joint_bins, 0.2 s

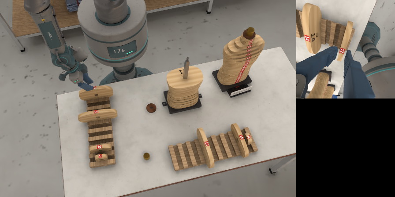R joints 48 42 135 -139 -18 9, 281 -205 152, 3 26 -96, -99 14 1, 23. Torso joints 262. Base. Camera 1059 -86 1283, -47 10 -88, 29 96 -5

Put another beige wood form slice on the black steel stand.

128 130 128 130 129 126 67 128 128 128 128
